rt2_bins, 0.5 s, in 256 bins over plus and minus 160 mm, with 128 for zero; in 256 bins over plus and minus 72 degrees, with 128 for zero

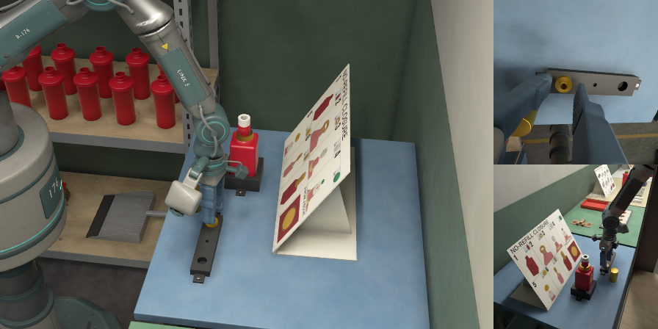R 539 -74 854, -4 -14 -99, -30 -94 14, 38. Base. Camera 634 -1204 1955, -1 77 -64, 100 1 0

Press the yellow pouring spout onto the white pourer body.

0 127 129 111 128 128 128 164 128 128 128
